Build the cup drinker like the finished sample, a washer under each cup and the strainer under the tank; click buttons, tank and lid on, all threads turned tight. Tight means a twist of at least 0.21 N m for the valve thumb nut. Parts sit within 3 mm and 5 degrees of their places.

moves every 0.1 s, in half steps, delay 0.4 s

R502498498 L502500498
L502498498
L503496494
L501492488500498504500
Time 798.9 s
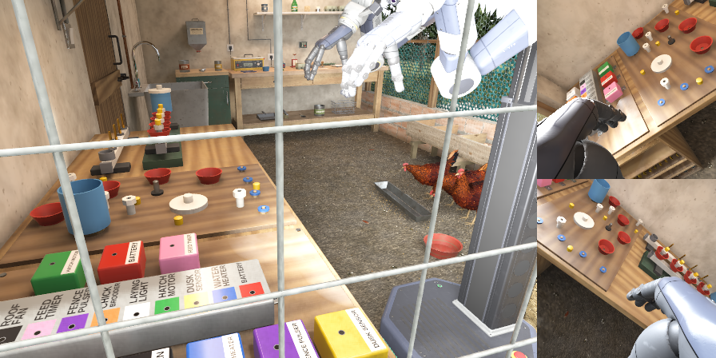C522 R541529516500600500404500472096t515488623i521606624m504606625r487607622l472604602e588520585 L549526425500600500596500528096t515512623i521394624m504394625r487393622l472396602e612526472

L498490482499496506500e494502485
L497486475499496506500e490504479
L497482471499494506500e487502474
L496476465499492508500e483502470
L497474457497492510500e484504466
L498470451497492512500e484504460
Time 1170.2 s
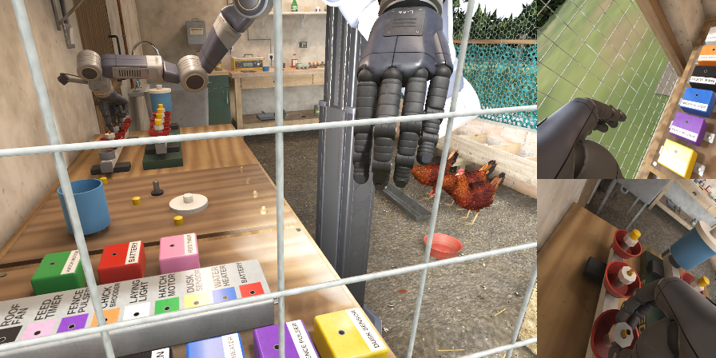C522 R363570541500600500473500596029t516524625i524568625m506568625r490541556l478541551e438530547 L527530334500600500536500593096t515512623i521394624m504394625r487393622l472396602e574532401

R502500500498392500500l501499505e563508550
R500500500498394500500r500500502
R500500502500396502500r500500502l500500503e524482551
R502500502498400502500r500500502
R502500502498404500500r500500502l500500502
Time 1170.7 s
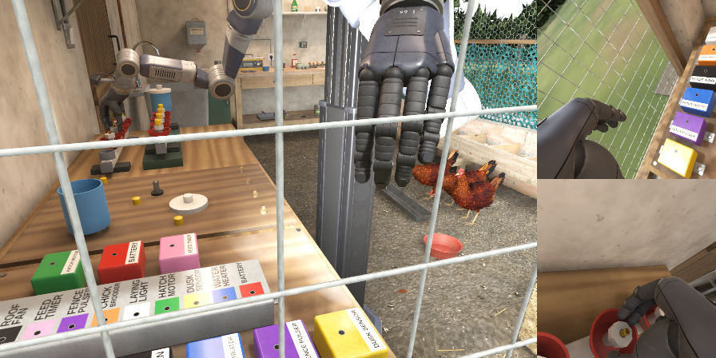C522 R363570540501600500403501526037t515520625i524573625m507573625r490540562l479539556e458537563 L527530334500600500536500593096t515512623i521394624m504394625r487393622l472396602e574532401

R502500502498406500500r500500502
R500498504498410500500t500505499i500497500m500497500
R498496502498440500500t500513499i500489500m500489500r500500501
Rt500512500i500489500m500489500
R504498500500496500500t500510500i500489500m500489500
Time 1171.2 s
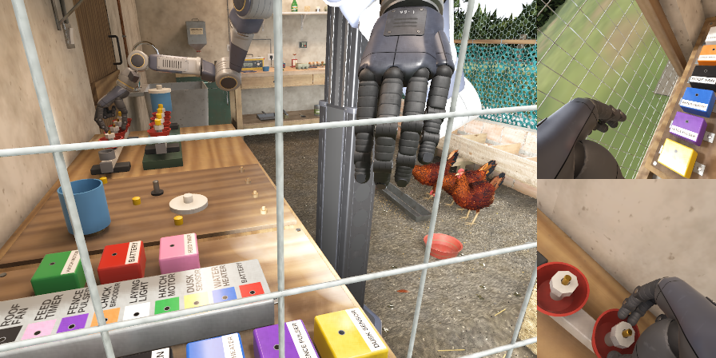C522 R363571541500600501421501439037t515520625i524572625m507573625r490540565l478539559e458530574 L527530334500600500536500593096t515512623i521394624m504394625r487393622l472396602e574532401

R504498500t501515495i498494497m499495497r500500499l500500499
Rt504534485i497485493m499486492r500500497l501500497
Rt507548472i496477489m499478487
Rt507546474r500500497l501501497
Rt507546473i496474489m497475487r500500497
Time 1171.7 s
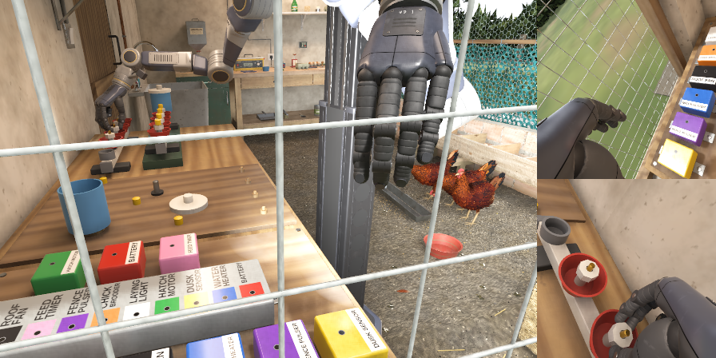C522 R363570541500600501434500425022t515528625i524565626m506565626r490540565l478539559e453526576 L527530334500600500536500593096t515512623i521394624m504394625r487393622l472396602e574532401

Rl500500498
Rt510546473i492476490m494474487r500500497l500500498
R502498498500504500500t511546473i489482493m496473486l500500498
R500498500500526500500
R500498502500552500500t512547473i494477490r500501498l500501498e530518499
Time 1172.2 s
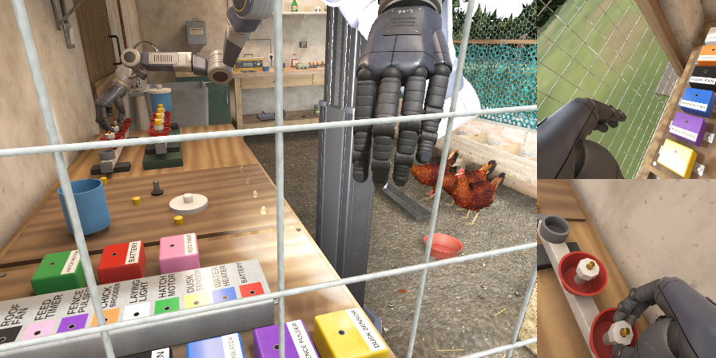C522 R363570541500600500434500425017t512530624i531559623m508566625r490540561l479540555e453526576 L527530335500600500536500593096t515512623i521394624m504394625r487393622l472396602e574532401

R500498500500566502500
R500498500500570502500
R502498500500570500500t507547472m499476487r500501499l500501499
R502498500500568500500
R502498500500568500500i496474489m500477488r499501499
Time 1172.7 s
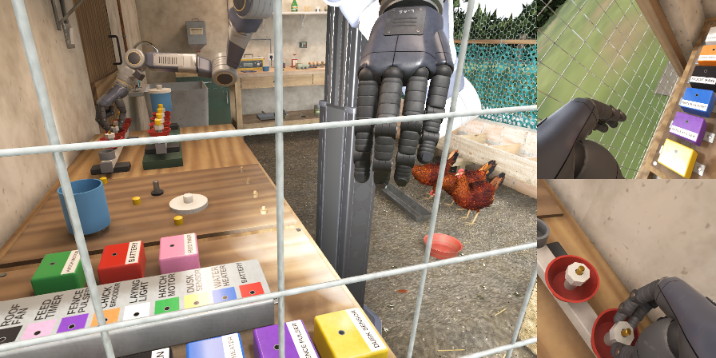C522 R363570541500600500413500450019t517530624i525564625m506564625r490541558l478541552e459529575 L527530335500600500536500593096t515512623i521394624m504394625r487393622l472396602e574532401

R500498500500570500500e487514470
R500498500502570500500t504546473i496474488r500501499
R500498500502570500500
R500498500500570500500
R500498500500568500500i489479491m498475487e457490471
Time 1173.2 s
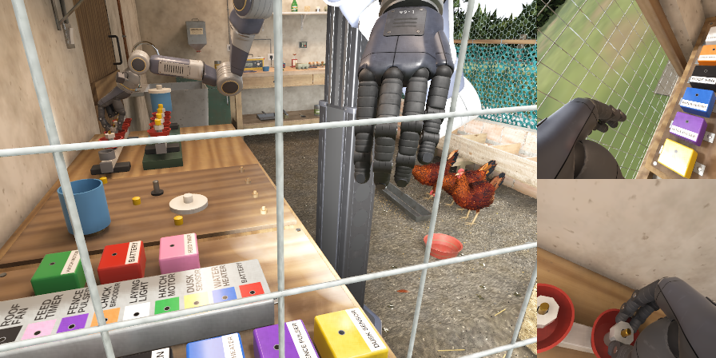C522 R363570540500600499401500513019t518530624i524564625m505564625r490542556l478542551e460536567 L527530334500600500536500593096t515512623i521394624m504394625r487393622l472396602e574532401

R500496502502550500500t512546473m497473486
R502496504500530498500
R502496504500522498500t518546473i491480490m498472485
R502496504500520500500
R502496504500520500500t519546473i490479490
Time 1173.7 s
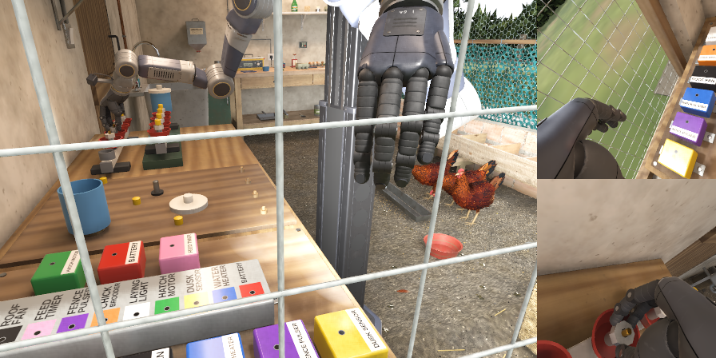C522 R363570540499600500425499566016t507531623i529559624m507566626r490543556l478542551e452536559 L527530334500600500536500593096t515512623i521394624m504394625r487393622l472396602e574532401

R500496504500520500500t519546472i488479489
R502496504500520498500
R504498504500520498500
R502498504500520500500
R502496504498520500500
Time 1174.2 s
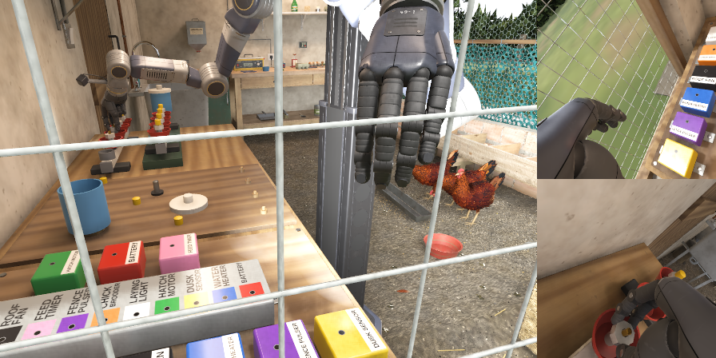C522 R363570540499600500439499579019t510530623i525563625m505566625r490543556l478542551e448535556 L527530334500600500536500593096t515512623i521394624m504394625r487393622l472396602e574532401

R502498504500520500500t518547471i492474487
R502498504500522500500
R502498504500522498500
R505498507500522498500
R507498505500522500500t511546472i496475488
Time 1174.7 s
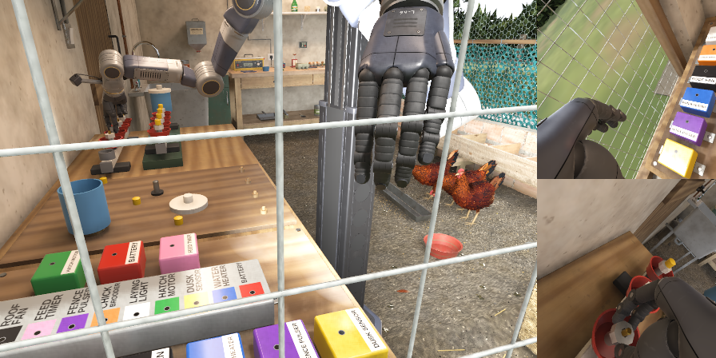C522 R363570540499600500455499589018t511530623i526562625m505565625r490543556l478542551e445534553 L527530334500600500536500593096t515512623i521394624m504394625r487393622l472396602e574532401

R507498505500522498500
R509496495498518498500t493519489i500484493m499483492
R507494491498518500500t491506499i501489496m499488494
Ri501489496m499488494
Rt489504500i499489496m498488494
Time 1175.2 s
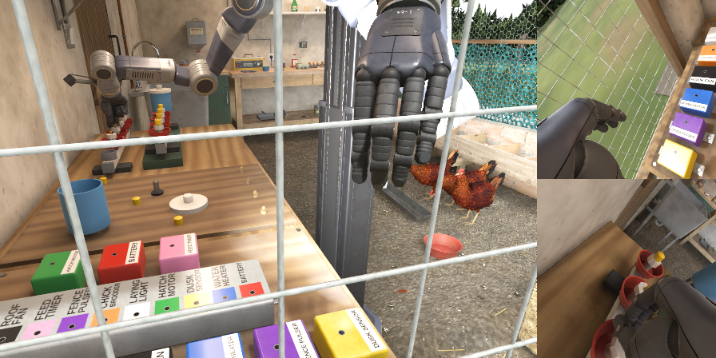C522 R362571542500600501473499596000t530567605i518547619m505549619r490543556l478542551e441532550 L526530335500600500536500593096t515512623i521394624m504394625r487393622l472396602e573532402

Rt481474515i502511505m500509505r500498510l501497508
R502498498500500500500t483473515i503510505m500510505
R502498500t483472514i502509503m500510504
Rt483474513i501508502m500503501
Rt487479508i501508502m500499499l500500501
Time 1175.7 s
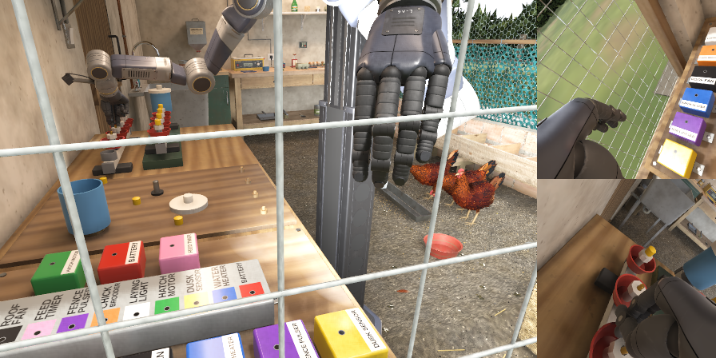C522 R363570542499600500480500598000t533564611i521549622m507552623r490542558l478541553e439531548 L526530335500600500536500593096t515512623i521394624m504394625r487393622l472396602e573532401

Ri501509503m500497499
Rt488482505
R504496500t491490503
R508488499t489491503
R508478497t487491503i501499500
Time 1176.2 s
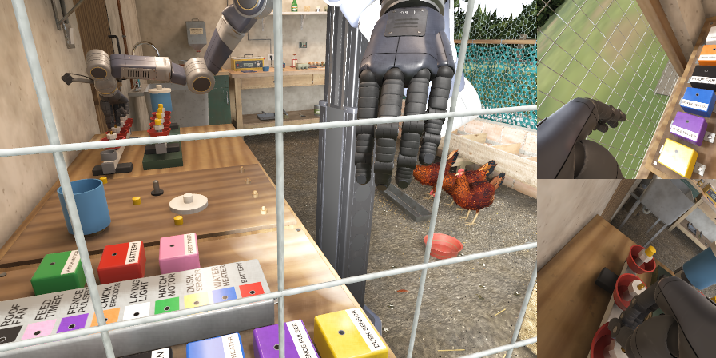C522 R362570542499600501480499598000t527544622i522556625m506559626r490541566l479539560e439531548 L527530334500600500536500593096t515512623i521394624m504394625r487393622l472396602e574532401

R508472497t485491502i501501500m500501500
R510472499t484484500i501509500m500510500
R506474501t494483499i500514500m500515500
R504484500500488500500t500488499i500511500
R502494498500472500500t505497500
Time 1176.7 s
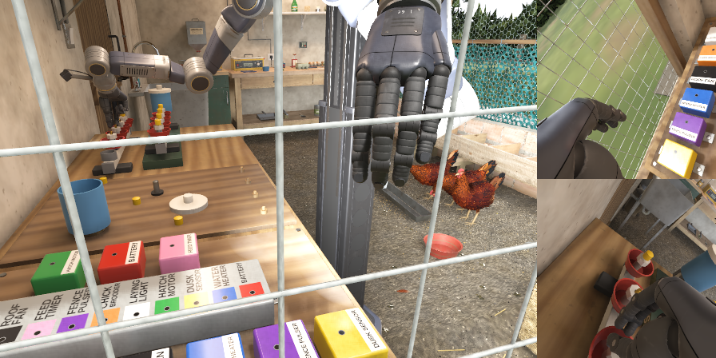C522 R362566542499600500480499598010t516534625i523559626m506558626r490541566l479539560e438530549 L526530334500600500536500593096t515512623i521394624m504394625r487393622l472396602e574532402

R504500498500462500500
R506500497500458500500t503502500
R506498497500458500500e527512525
R506500497500460500500
R506500497500460500500
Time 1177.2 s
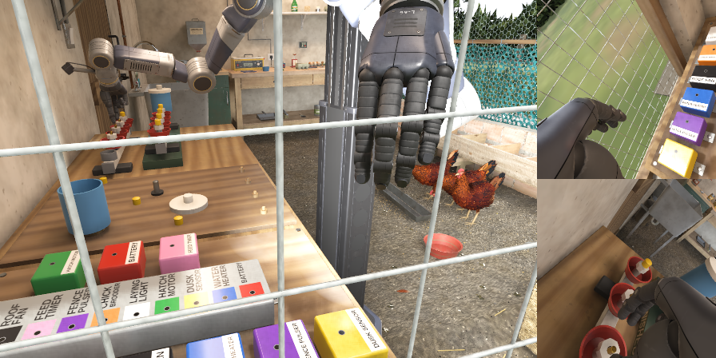C522 R363562541499600500459499591038t514520625i523573626m507573626r490541566l479539560e441531552 L527530334500600500536500593096t515512623i521394624m504394625r487393622l472396602e574532401

R506500497498460500500
R506500497498458500500
R506500497500458500500
R504500498500470500500e518502516
hold
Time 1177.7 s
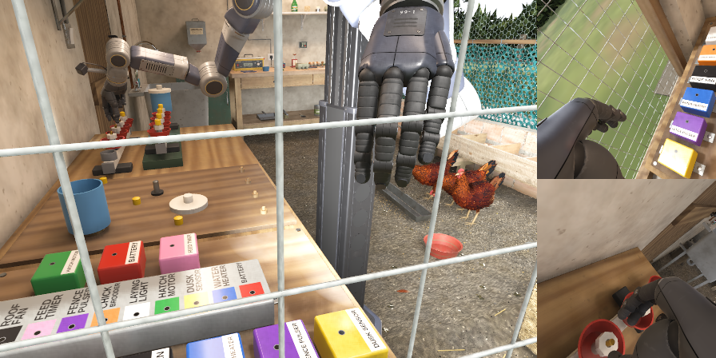C522 R365562540500600500430500572037t515520624i523573626m506573626r490541566l479539560e450535557 L527530334500600500536500593096t515512623i521394624m504394625r487393622l472396602e574532401

R502498502
hold
hold
hold
hold
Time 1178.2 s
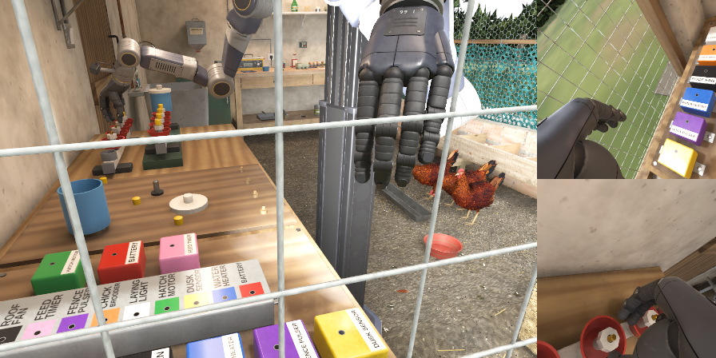C522 R365563539500600500416500555037t515520624i523573626m506573626r490541566l479539560e454536560 L527530334500600500536500593096t515512623i521394624m504394625r487393622l472396602e574532401

R502498504
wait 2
R502502502500494500500
R502510502500462500500
R502518500500434500500
R502520502500450502500
R502522500
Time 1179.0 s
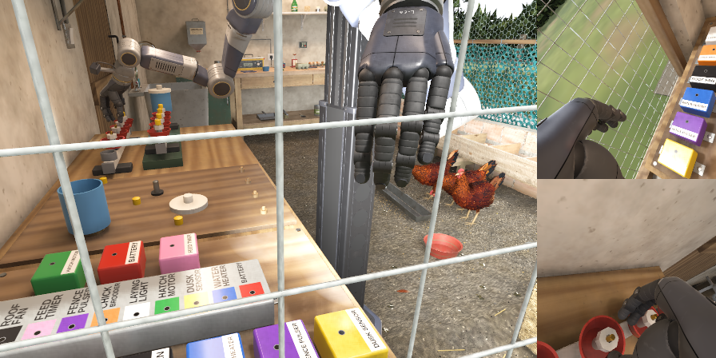C522 R365563539500600500416500555037t515520624i523573626m506573626r490541566l479539560e454536561 L527530334500600500536500593096t515512623i521394624m504394625r487393622l472396602e573532401

R502524500500498500500e506502501
R500522498t500504500i500494500m500495500
R500512500t500512500i500487500m500487500
Rt500512500i500486500m500487500
Ri500495499m500494499
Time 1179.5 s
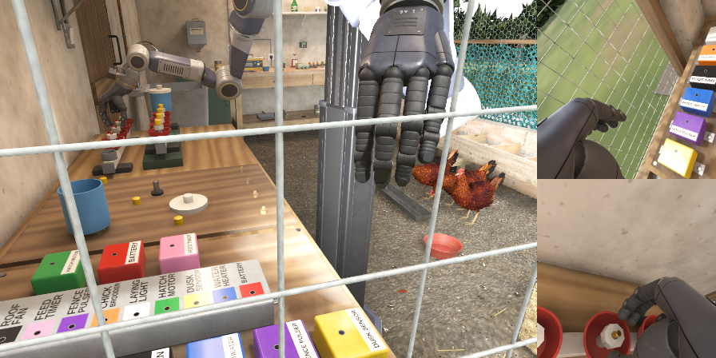C522 R366568539500600500403500524037t515520624i523573626m506573626r490541566l479539560e461538563 L527530335500600500536500593096t515512623i521394624m504394625r487393622l472396602e574532401

Rt501509497i499493497m500496497
Rt503524491i498485494m499489494r500500498l500501498
Rt504538483i497478492m499482491r500500497l501500497
Rt505540481i496476491m499480491l501500497
R502498502t505540481m499480491r500500497l501501497
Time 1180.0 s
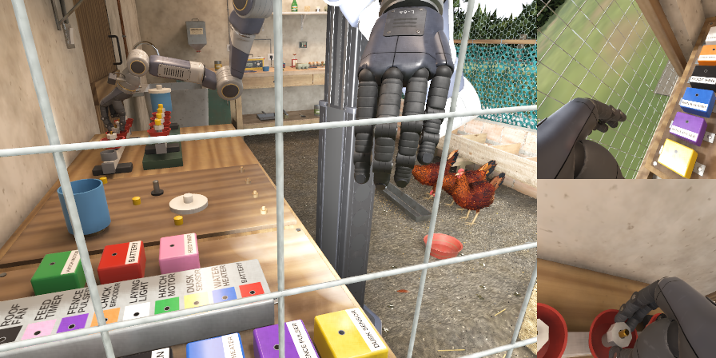C522 R365570539500600500403500524023t515527625i524565626m507564626r490541566l479539560e462539563 L527530334500600500536500593096t515512623i521394624m504394625r487393622l472396602e574532401

Rr500500497l501500497
Ri494476490l500500498
R502498500500506500500r500500497l500500498
R502498500500514500500
R502498502500516500500r500501497l500501498
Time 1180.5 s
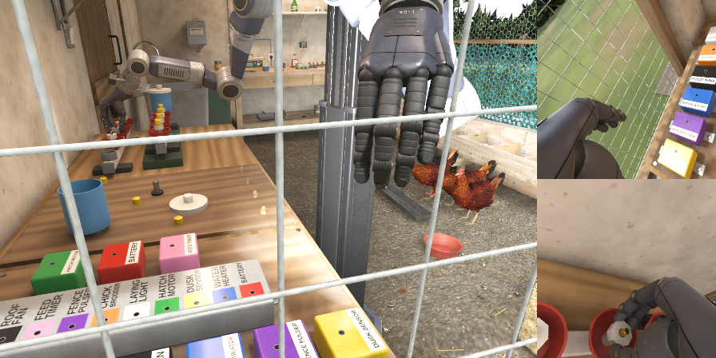C522 R365570539500600500403500524020t516528624i526564626m509563625r490541561l479540555e462539563 L527530334500600500536500593096t515512623i521394624m504394625r487393622l472396602e573532401

R502498502500516500500
R504498502500518500500
R502498502500518500500t507538483i499477491m497482491r499501498l500501499
R502498502500518500500t506532487i500480493m497484493
R502498502500518500500t508536485i499478492m496482492r499501499l500501499
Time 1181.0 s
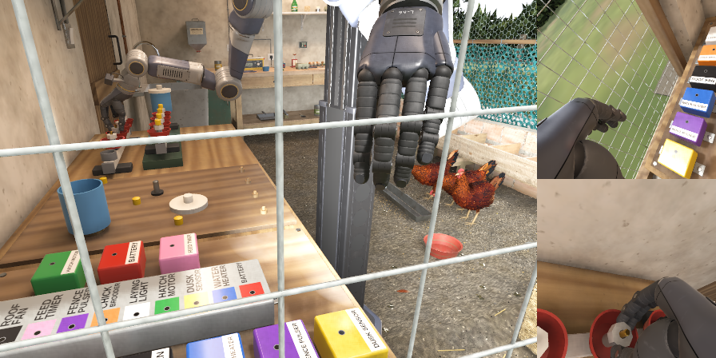C522 R365570539500600500406500533021t513528624i521565626m509563625r491541558l479540552e460539561 L527530334500600500536500593096t515512623i521394624m504394625r487393622l472396602e574532401

R502498502500518500500t509539482i498477491m497480490r500501499
R502498502500516500500t510541481i497476491
R502498502500516500500t510538483i496478492m500484492
R500498500500516500500t509531488i495482494m498487494
R500498500500518500500t510530488m498488494
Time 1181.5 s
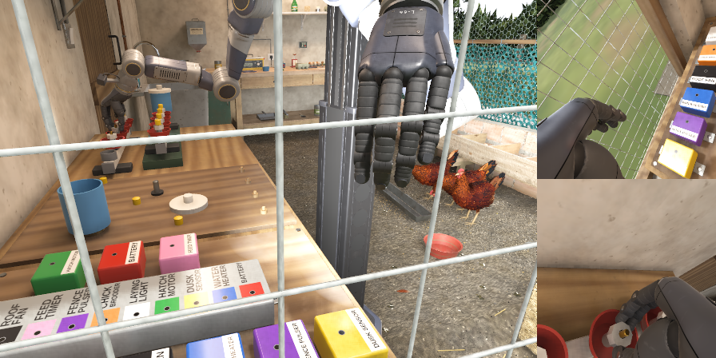C522 R365570539500600500413500550019t511528624i524564626m506562625r490542556l478542551e458539559 L527530334500600500536500593096t515512623i521394624m504394625r487393622l472396602e574532401

R502498500500516500500t512534486i495481493m499486493
R502498500500510500500t513537483i494479491m500485492
Rt511531488i495483493m499487494
R502498500500496500500t504511497i499494498m499496498
R502498500500490500500t500499500i502501500m499501500e503498510
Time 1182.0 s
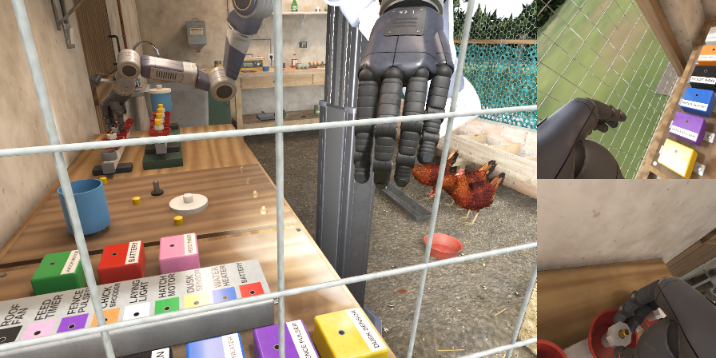C522 R365570539500600500421500562018t510529624i526563626m506561625r490543556l478542551e455539557 L527530334500600500536500593096t515512623i521394624m504394625r487393622l472396602e573532401

R502498502500488500500t501498500i502502500m500502500
R502498502498488500500t501497500i501503500m500503500
R502498500498492500500t501496500i500504500m500504500
R502500500t503492500i499509499m501509500r500498504l500499504
Rt504495500i498506499r500499503l500499503
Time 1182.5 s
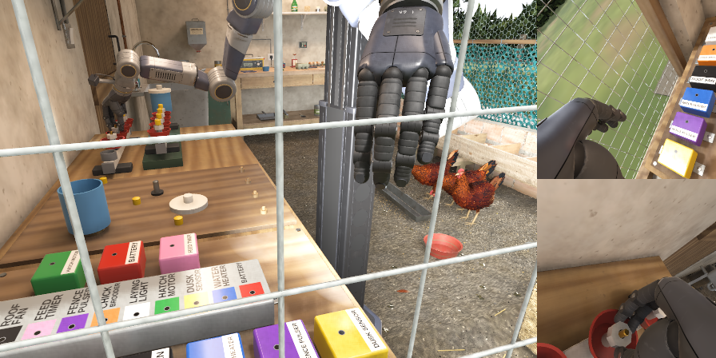C522 R365570539500600500420499560022t509527624i526565626m505563625r490543556l478542551e456538558 L527530334500600500536500593096t515512623i521394624m504394625r487393622l472396602e574532401

Rt503498500r500498506l501498506
R502496502t502501500r500499504l500499503
R502474502500498500500i499500500l500500503
R505452494500494500500t501505500i499497500m500496500r500500504l501500503
R520442462500482500500i499496500r500500504
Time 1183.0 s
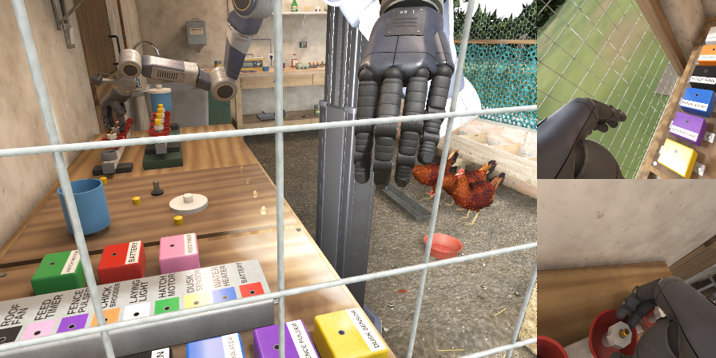C522 R365570539500600500417500556038t513520624i525573625m506572625r490541559l478541554e457539559 L527530334500600500536500593096t515512623i521394624m504394625r487393622l472396602e574532401

R539446428500468500500i500496500m500496500e496496502
R554466400500460500500t500499500i500501500m500499500e503504494
R562486384500458500500t501509498i500496499m500495498r500500499l500500499e506512483
R565502377500458500500t500501500i500498500m500499500r499500500l500499500e507514477
R564510379500456500500t501509498i499495499m500495499r500500499e505512474
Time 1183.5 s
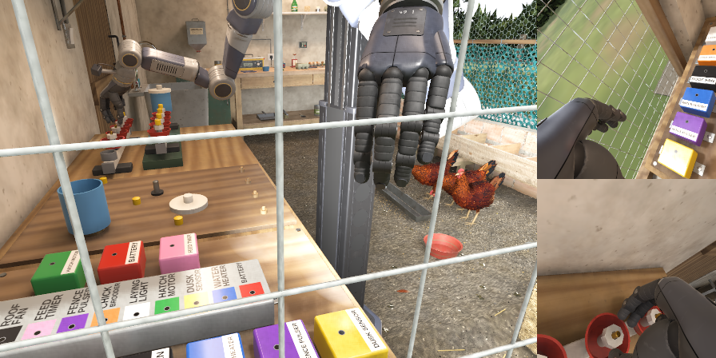C522 R368560534500600500412500548030t515524624i523570625m506569625r490540566l479539559e455537559 L527530335500600500536500593096t515512623i521394624m504394625r487393622l472396602e574532401

R562516378500456500500t502522493i499489497m499489496r500500497l500500498e503510474
R562520380500456500500t500503500i500499500m500499500r501500500l500501500e497506473
R562524380498456498500t499490503i501504502m500506502r500500502l500500501e491504473
R562528380498458498500r500500502e485502470
R562532380498458500500e480500467
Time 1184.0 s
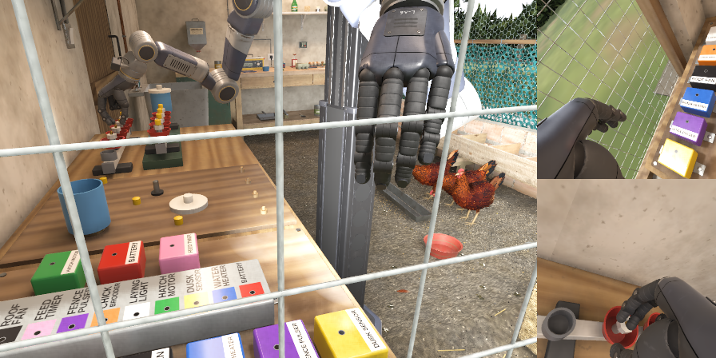C522 R386559498499600500400499505011t516536621i523563624m506562623r490540565l479539559e457541554 L527530334500600500536500593096t515512623i521394624m504394625r487393622l472396602e574532401

R562532382498456500500e476496465
R560534384498456500500e470492460
R559538386500458500500e469490454
R554542396500460500500e471490452
R547540411498464500500e477490457
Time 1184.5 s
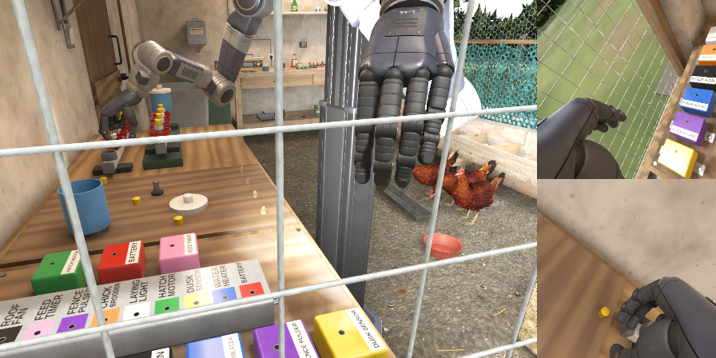C522 R403568464500600500407500464025t515527624i524567626m506567625r490540566l479539560e452541545 L527530334500600500536500593096t515512623i521394624m504394625r487393622l472396602e574532401

R531536437498474500500e485492470
R518530464498484502500e492496483
R508516485498492502500
R502504498
R498500504498500500500
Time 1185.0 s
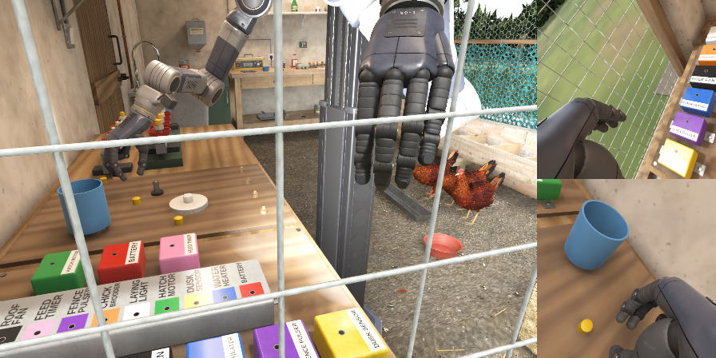C522 R417579438500600501425501434026t515526624i524567626m506567625r490540566l479539560e445538533 L527530334500600500536500593096t515512623i521394624m504394625r487393622l472396602e574532401

hold
hold
hold
hold
hold
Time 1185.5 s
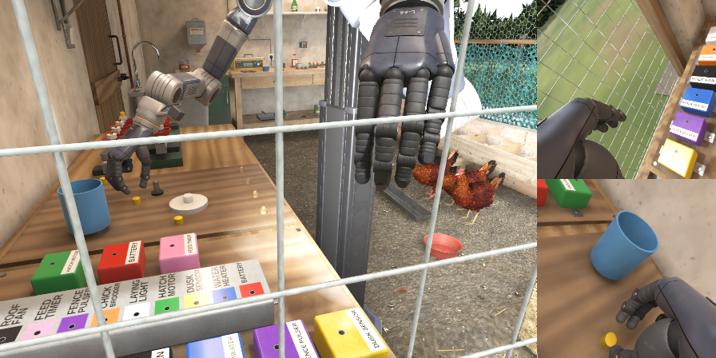C522 R418581435500600500427500431026t515526624i524567626m506567625r490540566l479539560e445538532 L527530334500600500536500593096t515512623i521394624m504394625r487393622l472396602e574532401

R500498502
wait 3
R502514504
R503528506
R503532506
R502528502t500504500i500495500m500497500
R502518502t500505500i500494500m500496500
R500506502t500505500i500494500m500496500
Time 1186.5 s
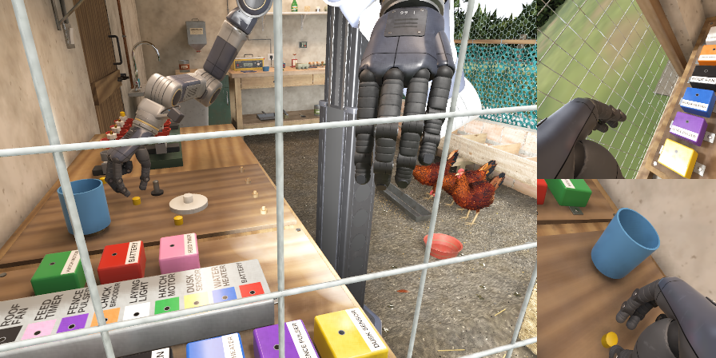C522 R418584436500600500427500432026t515526624i524567626m506567625r490540566l479539560e446539532 L527530334500600500536500593096t515512623i521394624m504394625r487393622l472396602e574532401

Rt500504500i500494500m500496500
R500500502t500504500i500495500m500496500
Rt500499500i500499499m500496500
Rm500496500
R502496504t500504499i499496499m500500499
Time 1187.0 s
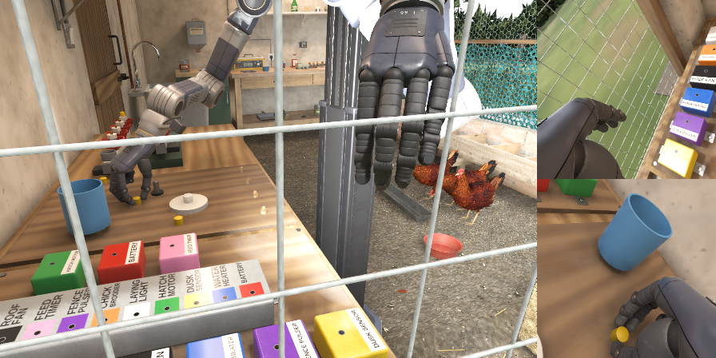C522 R418589436500600500427500432015t515531624i524560626m506563625r490540566l479539560e447540532 L527530334500600500536500593096t515512623i521394624m504394625r487393622l472396602e574532401

R497482512t501510498i499494499m500499499r500500498l500500498
R489466523t501511497i499494499r500500497l501500497
R474456547500502500500t501509498m500497499r500500497e496494534
R462454570500504498500i499494498r500500497l501501497e502494551
R449454591500504500500i498493498r500500497e509496561
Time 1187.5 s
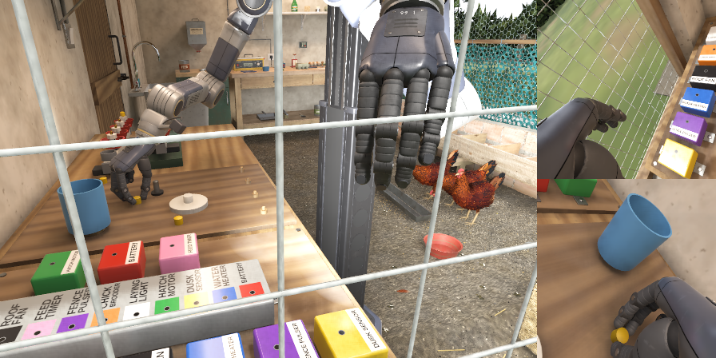C522 R417586437500600500427500432011t515533624i524558626m506560625r490540565l478539558e447540533 L527530334500600500536500593096t515512623i521394624m504394625r487393622l472396602e574532401

R444456600500504500500r500500497l500500498e515494566
R442458604500504500500r500500497l500500498e515490566
R441460606500504498500t502510497i499493498l500501498e511486562
R441464606500504498500t502508498i499494498m500498499r500501498l500501498e509484559
R441466606500504500500e510480555
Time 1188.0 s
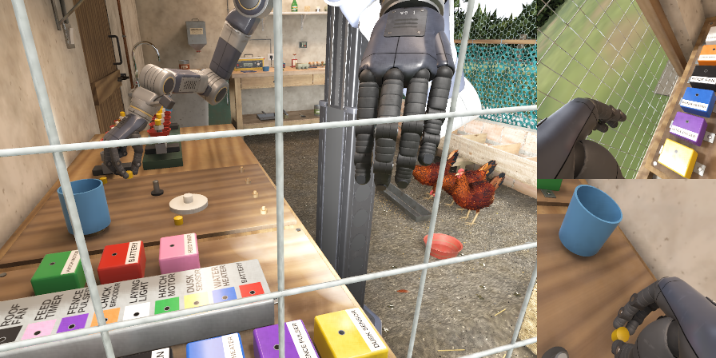C522 R404574458500600500425499434011t514533624i524558626m506559625r490540560l479540555e450539547 L527530334500600500536500593096t515512623i521394624m504394625r487393622l472396602e574532401

R439468608502504500500l500501499e508476553
R439470608502504500500r499501499l500501499e504474549
R439474608500504500500e505474547
R441476606500504500500e503474541
R447482597500504500500r500502499e502476532
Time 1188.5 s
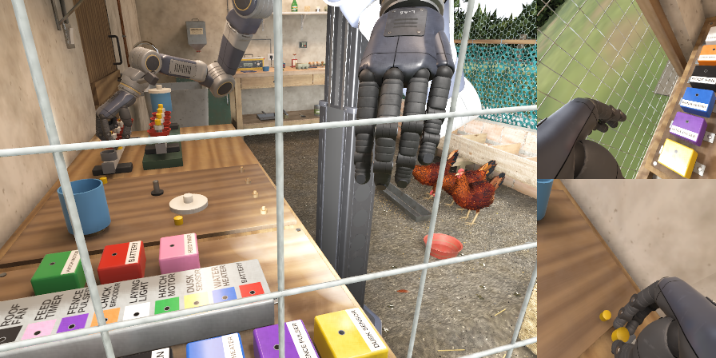C522 R388564487500600500422500437011t515533624i524558626m506560625r491541558l478541552e453534564 L527530334500600500536500593096t515512623i521394624m504394625r487393622l472396602e574532401

R456492582500504500500e501480524
R469502561
R480510538502502500500t502509497i499493497
R490508517
R500502504
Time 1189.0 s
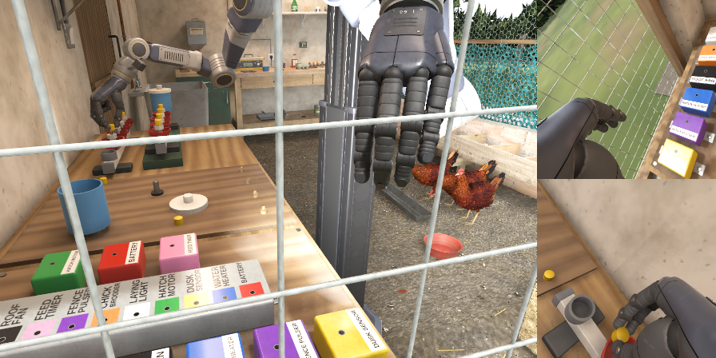C522 R374560513500600500420500440011t515533624i524558626m506560625r490543556l478542551e454528574 L527530334500600500536500593096t515512623i521394624m504394625r487393622l472396602e574532401

hold
Rm500497499
hold
Rt503510498i498493498
hold
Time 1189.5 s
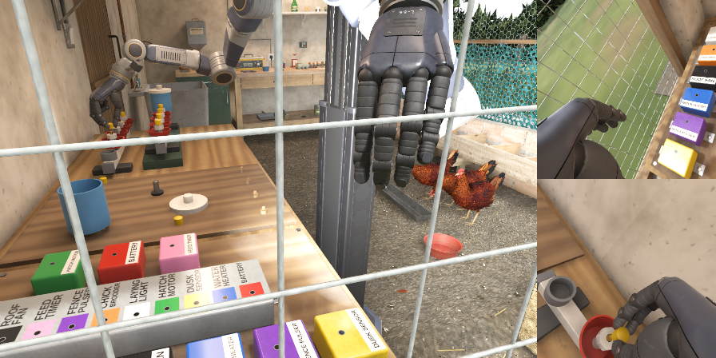C522 R372562516500600500420501440010t515533624i525557625m506560625r490543556l478542551e455527575 L527530334500600500536500593096t515512623i521394624m504394625r487393622l472396602e574532401

hold
R502500500t502510497i498492497
hold
hold
R502498500t502511497
R502500500
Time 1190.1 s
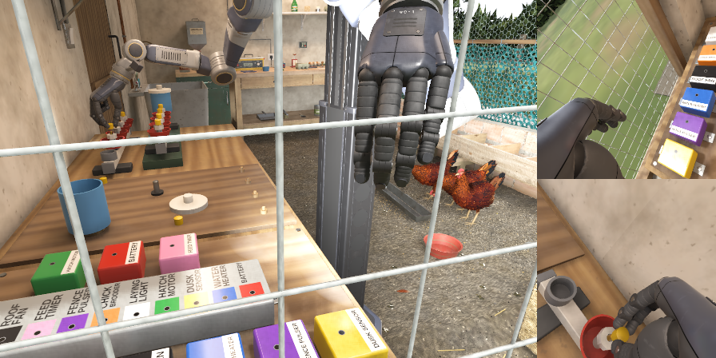C522 R372562516500600501420501440010t515533625i524558626m506559625r490543556l478542551e455527575 L527530334500600500536500593096t515512623i521394624m504394625r487393622l472396602e574532401

R500502498
R500506498
R502506500
R502504500
hold
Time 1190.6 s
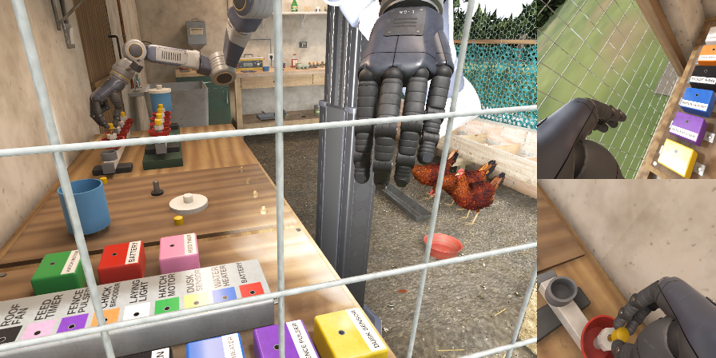C522 R372562516500600501420501440010t515533624i524557626m506559625r490543556l478542551e455527574 L527530334500600500536500593096t515512623i521394624m504394625r487393622l472396602e574532401

hold
hold
R500502504
R500506504
R502510502
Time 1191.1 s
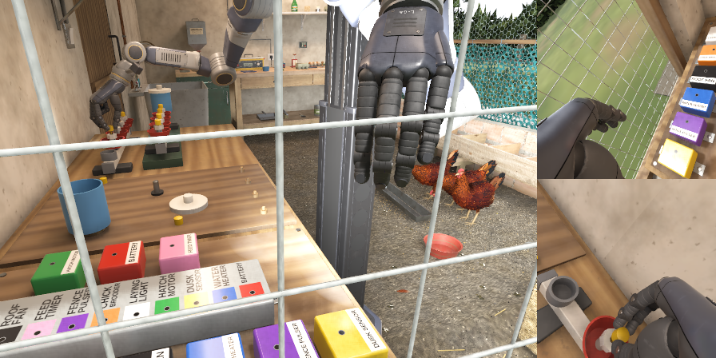C522 R372563515500600500420501440010t515533624i524557626m506559625r490543556l478542551e455528574 L527530334500600500536500593096t515512623i521394624m504394625r487393622l472396602e574532401

R502510502
hold
hold
hold
hold
hold
